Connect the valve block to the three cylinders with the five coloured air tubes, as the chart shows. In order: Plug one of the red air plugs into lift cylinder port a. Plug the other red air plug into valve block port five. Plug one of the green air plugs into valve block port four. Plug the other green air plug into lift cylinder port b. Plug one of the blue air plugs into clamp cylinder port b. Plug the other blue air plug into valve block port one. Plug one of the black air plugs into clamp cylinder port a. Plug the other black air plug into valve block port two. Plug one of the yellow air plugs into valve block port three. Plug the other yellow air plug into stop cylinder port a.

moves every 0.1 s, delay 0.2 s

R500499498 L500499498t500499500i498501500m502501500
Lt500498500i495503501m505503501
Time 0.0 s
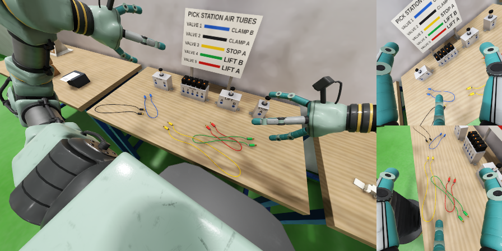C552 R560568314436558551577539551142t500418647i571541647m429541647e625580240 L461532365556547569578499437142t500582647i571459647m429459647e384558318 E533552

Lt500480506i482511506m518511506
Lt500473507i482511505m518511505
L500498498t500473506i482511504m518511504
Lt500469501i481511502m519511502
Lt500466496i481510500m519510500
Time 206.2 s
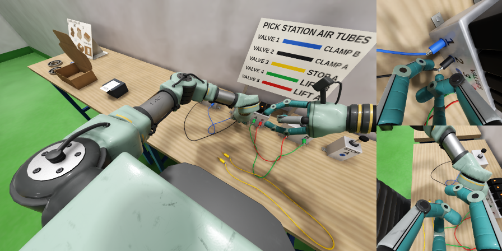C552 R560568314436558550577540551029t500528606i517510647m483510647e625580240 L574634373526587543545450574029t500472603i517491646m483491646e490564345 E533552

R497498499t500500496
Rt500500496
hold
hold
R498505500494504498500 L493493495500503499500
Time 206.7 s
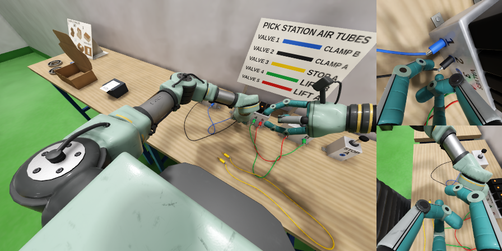C552 R559567314436558550577540551029t500528600i517510647m483510647e624580240 L574634373526587543545450574029t500472602i517491646m483491646e490564345 E533552

R498513500487509497500t500500501 L484486492500507499500e483489510
R496524500483513497500 L468477490500512500500
R493532500482516498500t500500502 L452473491500516500500
R491540500483517499500 L441472493500518500500
R491545500484518499500t500501502 L436474495500519500500
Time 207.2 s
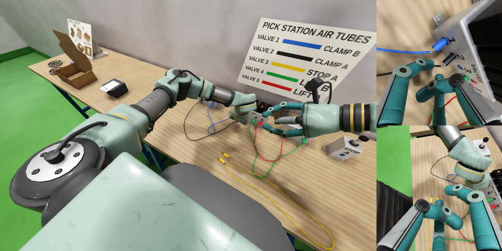C552 R559573314443567548582544537029t500528600i517510647m483510647e624578242 L568630370530586541551450569029t500472603i517491646m483491646e479558349 E533552

R492550499485518500500e489523501 L435477498500519500500
R493553499486519501500 L435478499500519500500
R492556499486519503500 L435480500499518500500
R492557500486520504500 L435480501499517500500
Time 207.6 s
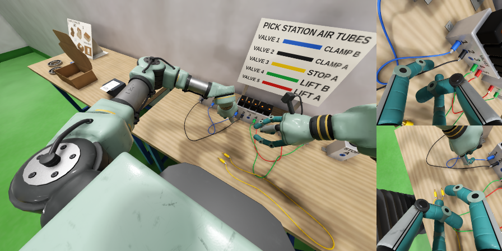C552 R557589314453576545587548511029t500529602i517510647m483510647e622584243 L548622368538586533565449557029t500472602i517491646m483491646e454552353 E533552

R492558500486519505500 L435481502499517501500
R493559500486519505500 L435482503500518500500e431485484
R493560501486518507500 L435483503500518500500
R493559501486517508500e476536490 L435483503500518500500
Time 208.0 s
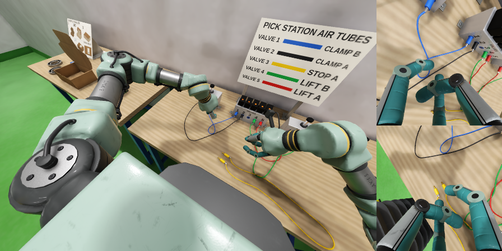C552 R555609314459581542584551483030t500529602i517510647m483510647e616595240 L526615368544586524575450542029t500472603i517491646m483491646e429547350 E533552

R493554502487515509500e475533491 L435483503500518500500
R494546502489513509500e477528493 L436483504500518500500
R496533502491509507500e484519496 L436484504500519500500
R498521502494505505500 L436484505500520501500
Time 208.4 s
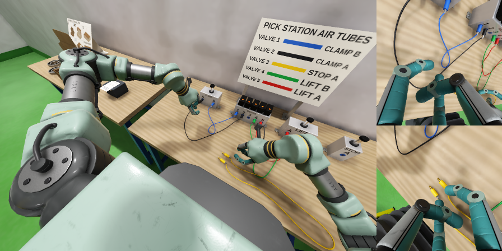C552 R553627315459584537575553461030t500529602i517510647m483510647e611604238 L507611369548586516582449528029t500472603i517491646m484491646e412544343 E533552

R499509501 L436485505500521501500
R500503500499501501500 L439485505500522500500
L451488503500521500500
L466491501500518500500
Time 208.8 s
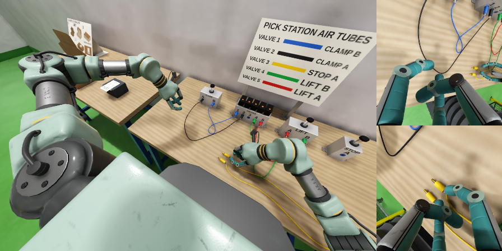C552 R552636316456584532568554450030t500529602i517510647m483510647e606609237 L482605371550586504586450507029t500472602i517491646m484491646e393544329 E533552

L483495500
hold
L499498499500502500500
hold
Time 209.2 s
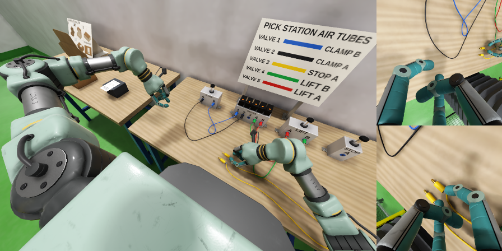C552 R552637316457584533567554450030t500529602i517510647m483510647e607609236 L471603371551586494586449491029t500472603i517491646m484491646e390544326 E533552

hold
hold
hold
hold
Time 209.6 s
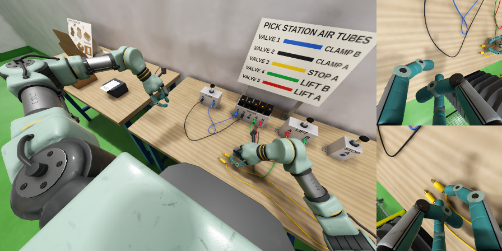C552 R552636316457584533567554450030t500529602i517510647m483510647e607609236 L471603371551586493585449490029t500472602i517491646m484491646e390544326 E533552

R501499498 L501499499
R502498498 L501499499501500501500
hold
L501499498
L501499498500500500500
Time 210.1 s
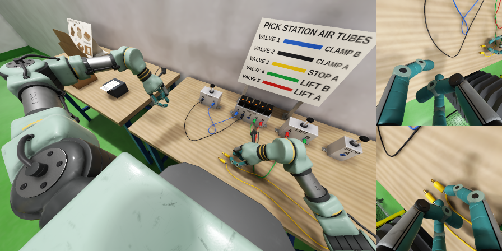C552 R552636316457584533567554450030t500529602i517510647m483510647e607609236 L471603372550586494586449490029t500472603i517491646m484491646e390544326 E533552

hold
hold
R497503501500501500500
R494508503
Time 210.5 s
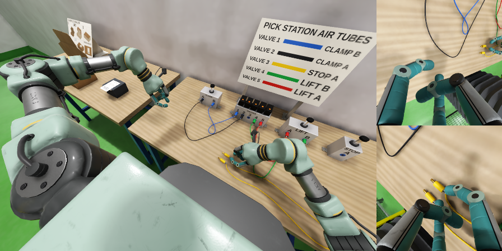C552 R552636316457584533567554450030t500529602i517510647m483510647e607609236 L471603372550586494586450490029t500472603i517491646m484491646e391544327 E533552

R490512505500502500500
R490513505
R491512505
R494511503
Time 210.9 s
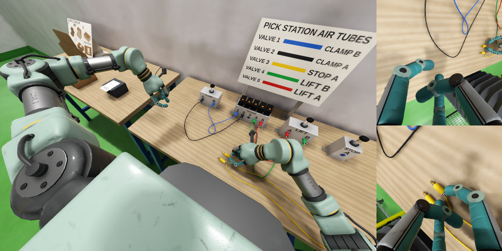C552 R550639317457584533567554449030t500529602i517510647m483510647e604611237 L471603372550586494586450490029t500472602i517491646m484491646e391544327 E533552

R496508502
R499506500
R500506499
Ri501503501m500504501
